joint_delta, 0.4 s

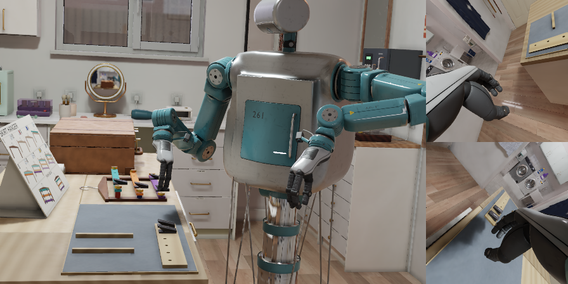R joints -12 23 10 136 43 -86 -33, 327 -256 106, 9 -9 -99, 70 71 0, 35, tips 15 22 124, 24 72 125, 6 72 125. L joints 84 70 -99 131 38 -65 75, 420 273 172, 1 1 -100, -100 0 -1, 34, tips 15 -22 124, 23 -72 125, 7 -72 125. Torso joints 415. Base. Camera 1704 910 530, -81 -57 -15, -58 81 5

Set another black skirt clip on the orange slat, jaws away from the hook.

R672427330394356484553501t500499500i500500500m500500500 L500500500500500501500499t500500500i500500500m500500500 B500500500
